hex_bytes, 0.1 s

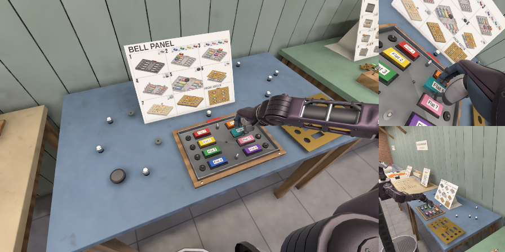R 183 491 409, 0 100 0, -34 0 94, 19, tips 13 22 104, 20 53 106, 5 54 105, -9 35 47, -18 35 43. Base. Camera 561, 0 76 65, 100 0 0

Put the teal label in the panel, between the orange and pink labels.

7DD82C82F8297E380EF19800800800800800800800800800800800800800800800800800800
